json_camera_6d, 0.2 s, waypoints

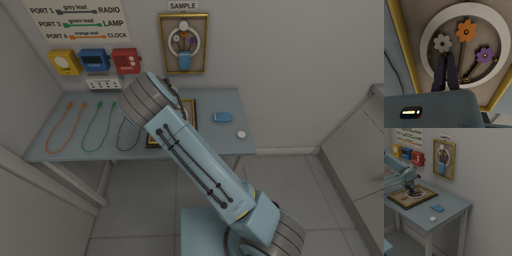R -118 -60 869, -8 36 93, 96 -22 17, 5. Camera 671, 0 -62 -78
{"arm": {"position": [-0.118, -0.060, 0.869], "rotation": [-0.268, -0.907, 0.324, 0.960, -0.223, 0.170], "gripper": 0.005}}

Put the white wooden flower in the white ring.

{"arm": {"position": [-0.118, -0.059, 0.869], "rotation": [-0.268, -0.908, 0.323, 0.960, -0.223, 0.169], "gripper": 0.017}}
